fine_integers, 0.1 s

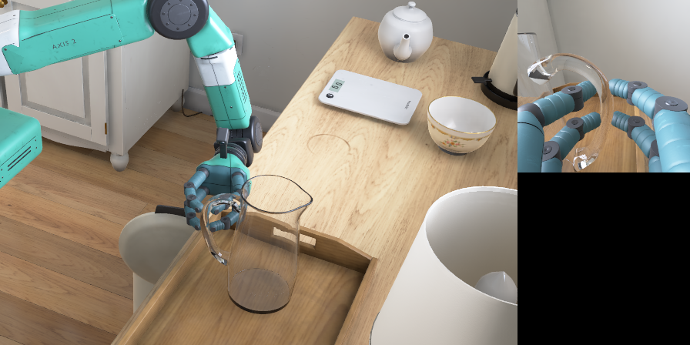R 90 -462 920, -98 -19 2, -19 98 -8, 9, tips 18 -13 145, 18 12 147, -18 13 146, -18 -10 145. Camera -852 -851 1773, 76 25 -60, 37 -92 9
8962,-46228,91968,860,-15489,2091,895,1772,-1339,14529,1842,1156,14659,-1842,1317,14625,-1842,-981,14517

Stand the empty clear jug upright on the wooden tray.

9025,-46186,91746,1166,-15600,1799,0,2061,1447,12935,1342,-2467,12300,-2342,-2584,12124,-2342,2183,12494
